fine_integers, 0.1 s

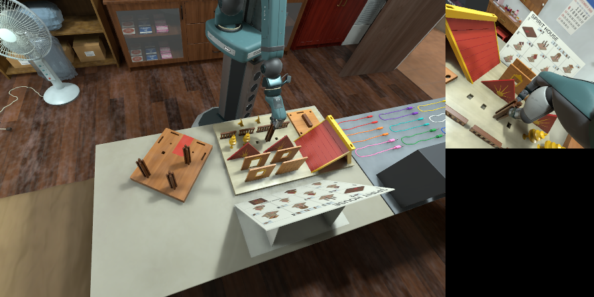R 230 517 936, -6 2 -100, 42 91 0, 7, tips 15 30 125, 16 59 126, 7 43 73. Base. Camera 799 765 1588, -40 -37 -84, -76 64 8
23043,51686,93579,-6611,-30105,-138,650,1528,2965,12465,1577,5897,12560,663,4334,7335,0,0,0

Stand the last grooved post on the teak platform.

23042,51703,93861,-6618,-30111,-139,0,1627,4365,12015,1782,4650,12113,662,4325,7075,-10,0,4
